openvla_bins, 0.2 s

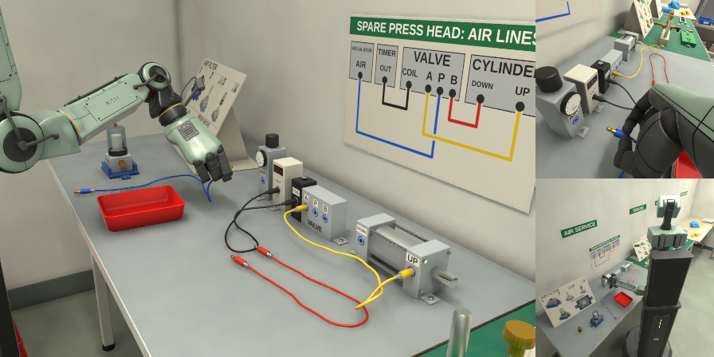R -105 -1 1131, 30 74 60, 52 40 -75, 0, tips 22 43 127, 25 66 130, 8 54 76, -13 51 68. Base. Camera 455, 0 -94 -34

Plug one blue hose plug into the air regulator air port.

138 130 128 129 150 134 0 128 128 128 128 128 128 128 128 128 128 128 128 128 128 128
